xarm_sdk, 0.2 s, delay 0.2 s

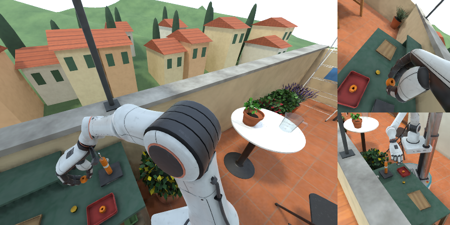R 366 478 963, 0 1 -100, -21 98 1, 20, tips 21 46 176, 34 88 178, 9 87 178, -14 59 80, -31 59 73. Base. Camera 25 141 1565, 77 -16 -62, -20 -98 0
arm.set_servo_cartesian([366.5, 478.1, 962.9, 179.7, 0.2, -167.9])
arm.set_gripper_position(126)
arm.move_thumb(21.3, 46.0, 176.2)
arm.move_index(33.6, 88.3, 177.6)
arm.move_middle(9.2, 86.6, 178.1)
arm.move_ring(-14.3, 58.9, 80.4)
arm.move_little(-30.9, 59.0, 73.0)
base.move(0.0, 0.0, 0.0)

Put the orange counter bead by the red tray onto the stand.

arm.set_servo_cartesian([436.5, 441.0, 1016.6, 180.1, -0.3, -167.9])
arm.set_gripper_position(35)
arm.move_thumb(22.2, 56.8, 173.8)
arm.move_index(32.5, 82.4, 176.0)
arm.move_middle(9.1, 81.0, 176.1)
arm.move_ring(-14.2, 60.4, 79.1)
arm.move_little(-30.6, 59.6, 72.5)
base.move(0.0, -0.1, 0.0)
